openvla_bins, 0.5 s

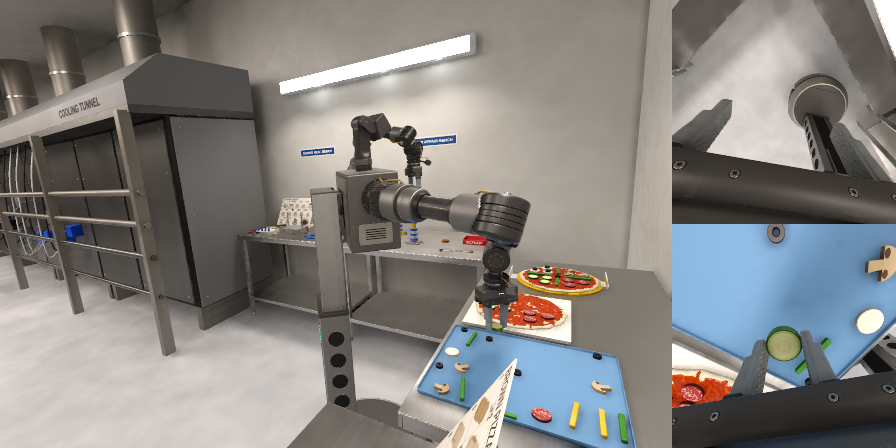R 474 297 1021, 9 98 19, -98 12 -18, 37. L 403 -174 1764, 8 98 20, 10 19 -98, 110. Base. Camera 624, -8 -98 -20

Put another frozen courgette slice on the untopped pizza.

172 108 205 128 139 131 81 128 128 128 128 128 128 255 128 128 128
